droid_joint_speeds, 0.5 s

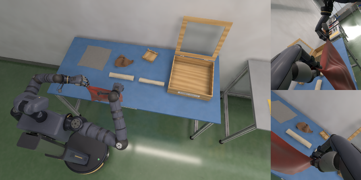R joints 104 105 -67 125 96 -77 21, 382 -421 1184, 16 8 -98, 99 4 17, 0, tips 14 40 125, 22 49 125, 4 48 126, -12 47 122, -28 49 109. L joints 77 14 -61 119 61 -52 28, 383 -178 1186, 13 -56 -82, -19 80 -57, 0, tips 12 -42 124, 22 -49 125, 3 -50 126, -13 -47 121, -28 -49 109. Torso joints 698. Base. Camera -179 -724 2341, 45 12 -88, 20 -98 -4

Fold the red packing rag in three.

[0.04, 0.01, 0.00, -0.01, 0.00, -0.05, -0.07, 1.00, 0.000, 0.000, 0.000, 0.000, 0.000, 0.000, 0.000, 0.000, 0.000, 0.000, 0.000, 0.000, 0.000, 0.000, 0.000, 0.00, -0.02, -0.01, 0.03, -0.05, -0.02, 0.05, 1.00, 0.000, 0.000, 0.000, 0.000, 0.000, 0.000, 0.000, 0.000, 0.000, 0.000, 0.000, 0.000, 0.000, 0.000, 0.000, 0.001, 0.000, 0.000, 0.000]
